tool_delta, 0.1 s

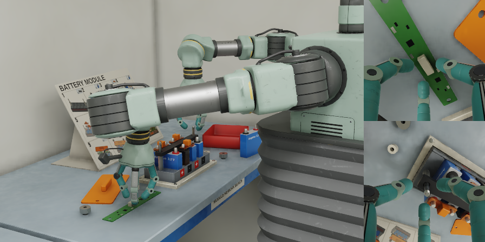R 29 403 1638, 0 100 0, -50 0 -87, 39, tips 0 -27 146, 24 14 146, -24 14 146. L -132 504 1292, -8 100 5, -87 -10 49, 34, tips 0 27 146, 21 -13 145, -21 -13 146. Base. Camera 1392, -1 23 97, 100 2 0

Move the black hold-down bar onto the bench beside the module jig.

R500504520499500500499t500500500i500500500m500500500 L490505467501501484504t500500500i502500500m497499501 B500500500
